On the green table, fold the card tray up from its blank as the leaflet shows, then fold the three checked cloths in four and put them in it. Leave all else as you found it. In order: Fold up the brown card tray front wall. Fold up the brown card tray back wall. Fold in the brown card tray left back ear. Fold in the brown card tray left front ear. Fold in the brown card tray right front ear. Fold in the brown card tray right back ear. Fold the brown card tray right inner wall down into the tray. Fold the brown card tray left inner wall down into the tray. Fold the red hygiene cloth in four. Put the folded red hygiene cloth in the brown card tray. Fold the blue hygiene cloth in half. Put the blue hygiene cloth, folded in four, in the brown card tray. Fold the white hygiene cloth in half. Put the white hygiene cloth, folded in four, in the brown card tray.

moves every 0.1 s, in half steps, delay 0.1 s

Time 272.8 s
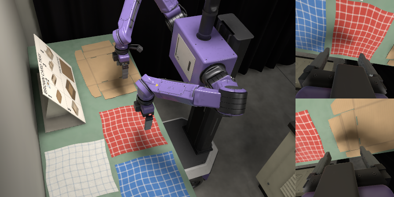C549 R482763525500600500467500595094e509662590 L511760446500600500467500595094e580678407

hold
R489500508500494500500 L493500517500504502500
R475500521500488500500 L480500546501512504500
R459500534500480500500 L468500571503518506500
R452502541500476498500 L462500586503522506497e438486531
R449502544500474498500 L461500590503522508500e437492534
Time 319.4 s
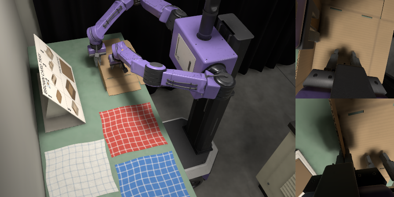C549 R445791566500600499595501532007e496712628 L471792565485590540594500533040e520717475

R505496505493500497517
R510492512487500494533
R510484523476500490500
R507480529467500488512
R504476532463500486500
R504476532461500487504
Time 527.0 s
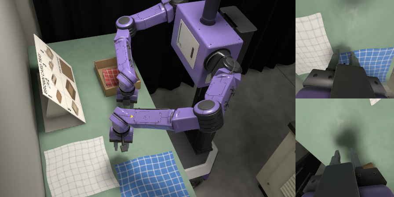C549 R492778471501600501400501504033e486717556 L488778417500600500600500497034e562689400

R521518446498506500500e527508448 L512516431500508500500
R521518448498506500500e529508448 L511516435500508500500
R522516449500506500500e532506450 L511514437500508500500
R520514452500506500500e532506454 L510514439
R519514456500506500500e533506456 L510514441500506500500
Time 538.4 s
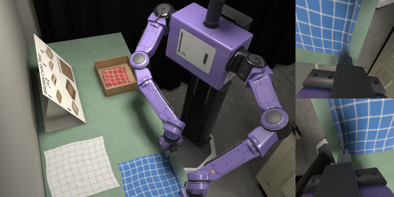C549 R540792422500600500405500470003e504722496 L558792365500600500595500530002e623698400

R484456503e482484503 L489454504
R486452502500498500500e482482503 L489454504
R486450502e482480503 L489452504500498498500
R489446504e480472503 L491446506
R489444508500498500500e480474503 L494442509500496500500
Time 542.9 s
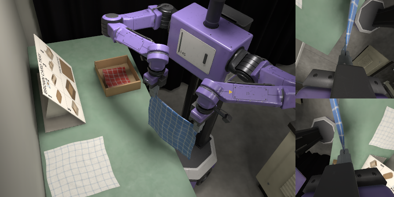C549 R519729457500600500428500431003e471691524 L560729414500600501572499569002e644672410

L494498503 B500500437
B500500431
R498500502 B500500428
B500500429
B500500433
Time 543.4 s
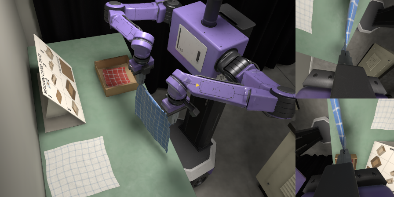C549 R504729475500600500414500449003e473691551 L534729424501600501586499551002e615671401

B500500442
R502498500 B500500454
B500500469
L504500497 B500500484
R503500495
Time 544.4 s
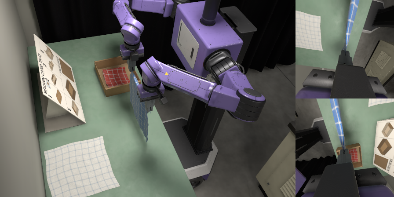C549 R495729493500600500405500468003e480691574 L514729436501600501595499532002e589671398

hold
hold
hold
hold
hold
hold
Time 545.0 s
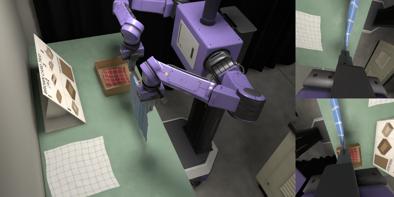C549 R495729493500600500405500468003e480691574 L514729437501600500595499532002e589671398

R500510500 L500510500
R500522500 L498520500
R498530500 L498528498498500500500
R496530499 L496528499
R493528497 L494528499
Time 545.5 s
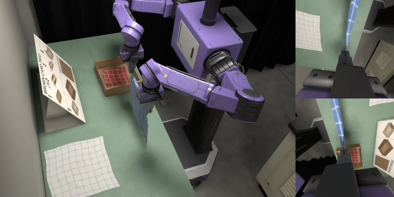C549 R495732493500600500405500468003e480693574 L514732436501600500595499532002e588672398

R491528497 L491526497
R487528496e498530500 L487526496
R481526495 L483526493
R476526492 L476526492
R472524491 L472526491
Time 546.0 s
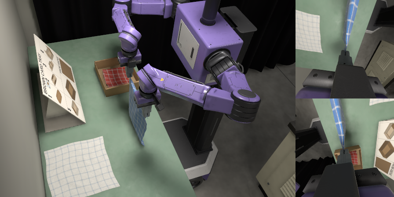C549 R492738492500600500405500468003e479698574 L511738436501600500595499532002e585673398

R470526491 L470526491500500502500
R470528491 L470528489
R470530491 L470528489
R470532489 L470530489
R468532489e503534493 L470532491
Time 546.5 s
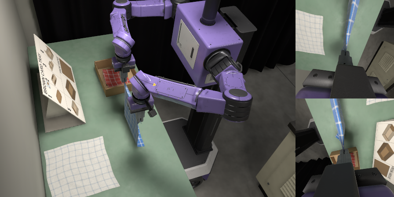C549 R485744490500600500405501467003e480703572 L505744433500600500595500532002e580673398

R470534489 L468534489
R468536489 L468536489
R468536489498500502500 L468536489
R466538490 L467538488e468516504
R465538488 L465538488e466518504
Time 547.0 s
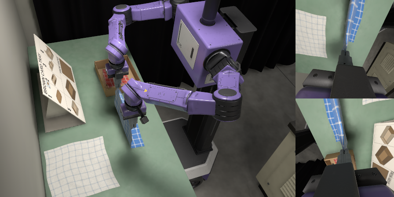C549 R478752487500600500405500468003e480709570 L498752431500600500595500532002e573674400

R463538488 L463538488
R461538487 L461538487
R457538487e509528480 L457536487
R455538486 L455536486
R457538485 L455536486
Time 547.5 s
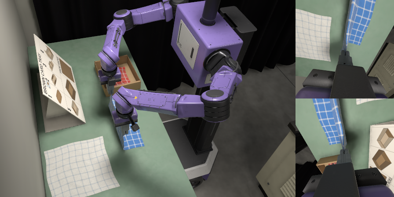C549 R470760484500600500405500467003e482714567 L489760428501600500595499532002e565678401

R459538487 L459538487
R468538489 L470538489
R479536494 L481538493
R496538499500500500500e507522495 L498538498500500500500
R513538504500500498500e507528503 L511538502
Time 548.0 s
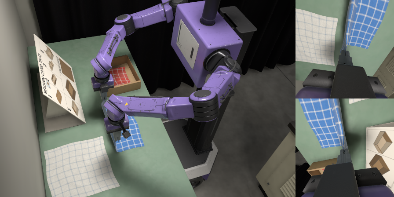C549 R462769482500600500405500467003e484719563 L482769426500600500595500532002e557681404

R522538508502500498500 L521538506502500498500
R526536510502500498500 L528536509501500496500
R528532509502500498500 L528532511e505516493
R528530509 L530530511501500496500
R530528511501500496500 L530528511
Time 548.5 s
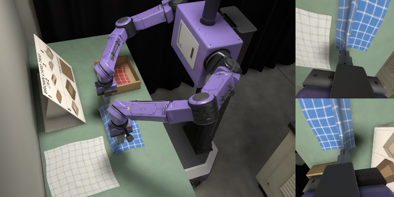C549 R467777483502600501405502467003e485723565 L487777427502600501594498533002e557684403

R530526511 L530526509
R528524509501500496500 L528524509502500498500
R526524510 L526522510
R526522510501500496500e506518511 L526522510
R524522510 L524520508500500498500
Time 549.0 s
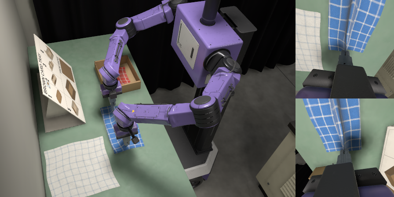C549 R473782486504600502406504467003e485726567 L493782429504600502594496533002e559686402

R524520508 L524520508499500496500
R523520506500500498500 L524520508501500496500
R521518506 L524520508
R519516507502500498500 L519518507
R513512506 L513512504
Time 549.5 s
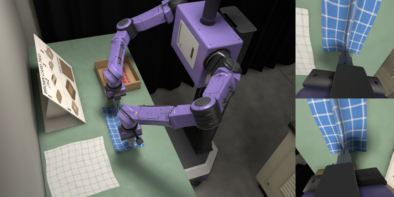C549 R478787487506600502406506467003e486729569 L498787431506600502594493533002e559687401

hold
R502502502
hold
hold
R509504503500500498500 L509504505501500496500
R515508505501500494500 L516508507501500494500
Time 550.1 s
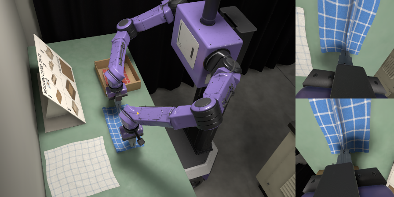C549 R480788488506600503406507467003e486730570 L499788431506600502594493533002e560688401

R522512508e505512507 L522510508503500491500e504510499
R522512510503500491500e505514507 L522510510503500493500
R524510510503500491500 L522510510503500493500
R522510510503502491511 L522510510503502493512
R520508509 L520508509501500494500
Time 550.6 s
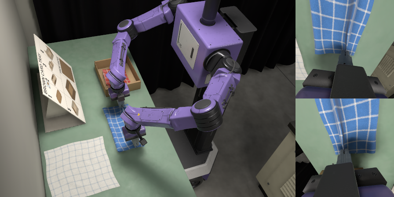C549 R484790490512599504406512467008e487732571 L504790433511599504594488533002e560689400

R516506507502500498516 L517506507501500496522
R517500505 L517500507
R519494507500500500506 L519496505500500500506
R515482505 L515482505
R511474504 L511474504
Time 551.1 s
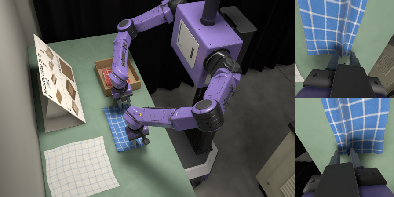C549 R488791491513599504406514468036e487732572 L508791435514599505594486532036e561689400

R504476501e496494503 L505476503
hold
L500496500
hold
hold
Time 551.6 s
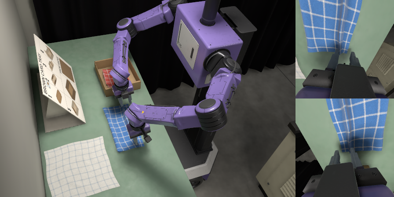C549 R489787492513599504406514468036e486731573 L509787435513599504594486532036e563687399

R489502494497500509480 L485500495497500509480
R478504488495498517500 L474502488495500517500
R473510486494498521500 L469508487494500521500
R478514492493498519500 L478514492493500519500
R489522496496500513500 L487522496496500513500
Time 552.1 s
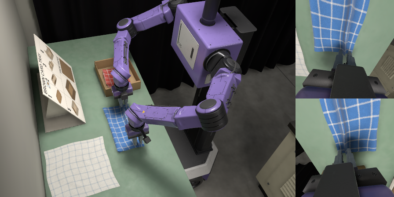C549 R486788490504600502406505467016e486731573 L505788433505600502594495533016e564687399

R496526499e509518503 L496526499
R500526500 L498526500
R500524500 L500522500
R500516500 L500516500
R500510500 L500510500
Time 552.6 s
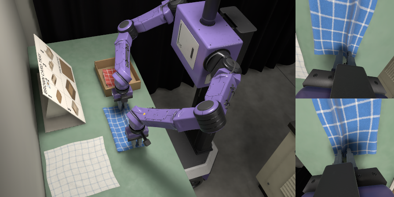C549 R485793489500600500406500467016e487734573 L504793433501600500595499533016e563689399

hold
L500502500
R500504500
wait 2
R502502502500500500505 L502502502500500500505
R505502503500500500511 L504502501500500500510
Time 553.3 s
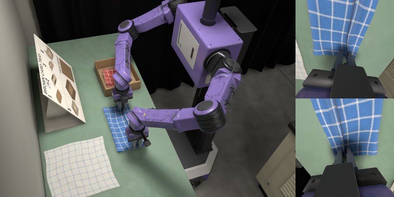C549 R485794489500600500406500467016e488734573 L504794433500600500595500533016e562690399

R507502503 L507502503
R507502503500500500505 L507502503500500500505e509506494
R507502503 L507502503
R507502503500500500504 L507502503500500500504
R507502503 L508502501
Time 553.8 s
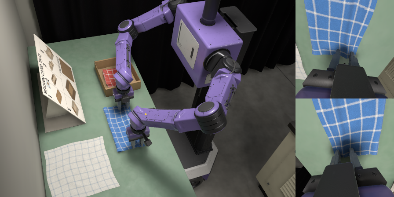C549 R486794490500600500406500467035e488734573 L505794434500600500595500533035e563690399

R507502503 L508502501
hold
hold
hold
R502492500495504497500 L496492501504504499500
R504482499493508495500 L492484499506508501500
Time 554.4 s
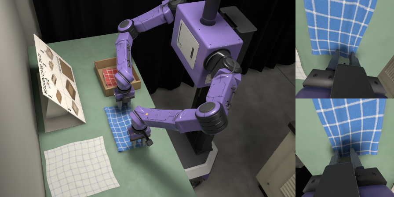C549 R487794490500600500406500467035e488734574 L506794434500600500594500533035e564690398

R506476499493512497500e499498514 L488478500506512501500
R508478499496512499500 L486478500502512502500
R512484498498514500500 L482482501500514500500
R514488498500516500500 L478488502500516500500
R516492497500520500500 L474492503500520500500
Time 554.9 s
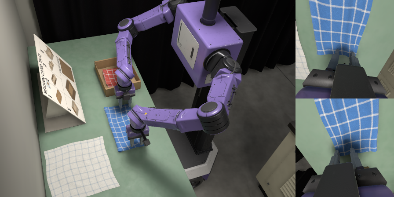C549 R488790490501600496403500474035e487733576 L503790434499600503597500525035e565689398

R517492495500524500500 L472494503500522500500
R521494494500526500500e499498492 L468494504500526500500
R523492492500530500500e500500490 L464494504500530500500
R525494490500532500500e502500487 L461494507500534500500
R526494487500536500500e501496484 L459494509500536500500
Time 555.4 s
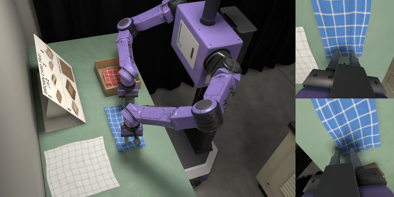C549 R492789489500600496400500492035e487732575 L497789434500600503600499508035e560689400

R526496485500538500500e501496482 L458494514500538500500
R527496481500540498500e500496478 L458496516500540500500
R527496479500542498500e500494476 L458496518500542502500
R524496477500544500500e501494473 L459496519500544502500
R522496476500544500500e503494471 L463498523500544502500
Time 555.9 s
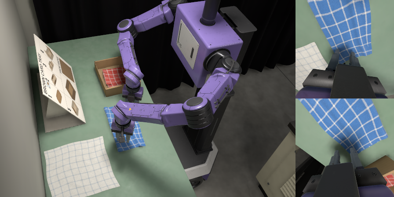C549 R498788485500600496402500521035e487731571 L488787437502600503598499478035e553691404

R520498474500542500500e505496469 L466498524500542500500
R518500475500540500500e505496471 L470500524500540500500
R516500475500538500500e505496471 L472498523500538500500
R514500473500538500500e505494471 L478500522500538500500
R512502474500536500500e505496473 L480502524500536502500
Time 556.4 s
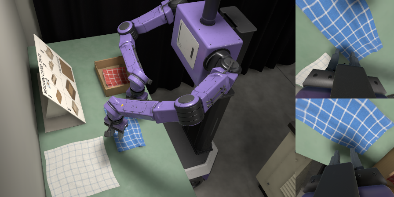C549 R502787480498600497414500551035e488730564 L480787442502600502586499449035e546694409

R512502474498536500500e506496477 L482504524500536502500
R510504476498534500500e508498476 L484504523500534502500
R508504476500534500500e508498476 L486504523500534500500
R506506477500534500500e508498476 L490506522500534500500
R504508477500532500500e508500476 L492508522500532500500
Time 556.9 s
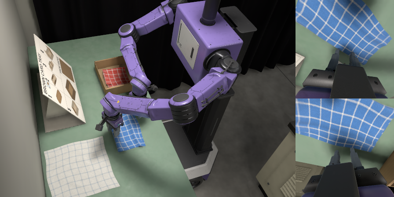C549 R505788474498600497431500572035e489729558 L476788447503600502569500428035e542696412

R502508479500530500500e509500480 L491508520500530500500
R501506486500520500500 L495506515500520500500
hold
hold
hold
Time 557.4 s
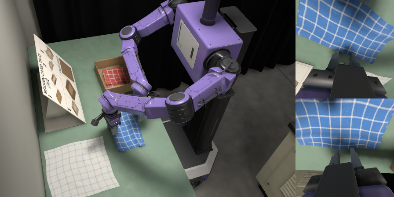C549 R505789470497600498446500584035e491729554 L475789451503600501554499416035e539698414

R499502494500510500500 L499502506500510500500
R500506488500520500500 L498506513500520500500
R499508482500528500500 L497508519500528500500
R499510482500528500500 L497510519500528500500
R499510482498528500500e509504484 L497510517500528500500
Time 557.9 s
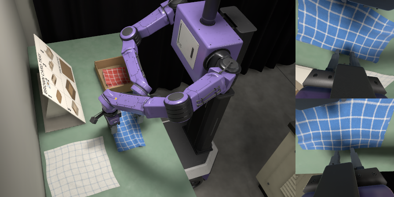C549 R505790468497600499456500590035e492729552 L474790453503600501544499410035e539699415

R497510482498526500500e512508486 L499510516500526500500
R500506488498518500500 L500506512500518500500
R499502494500510500500
hold
R500500500
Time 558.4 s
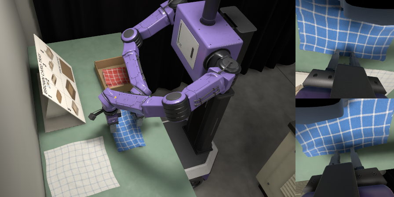C549 R505792466497600499469500595035e493730549 L474792456504600500531499405035e537700417

hold
L500502500
R498506500 L500506502
R498512500 L503512504
R498514500 L503512504
R500512500 L500510502
L500506500
